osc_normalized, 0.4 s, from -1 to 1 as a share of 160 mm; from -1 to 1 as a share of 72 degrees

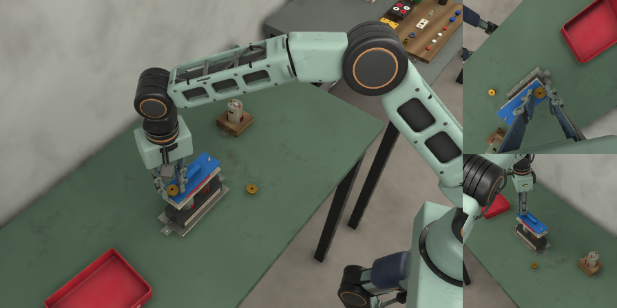R 626 36 1009, 0 0 -100, 73 69 0, 25. Base. Camera 333 531 1841, 19 -59 -79, -95 -31 1

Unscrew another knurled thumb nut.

[0.003, 0.002, 0.001, -0.003, 0.000, 0.457, 0.77, 0.000, 0.000, 0.000]
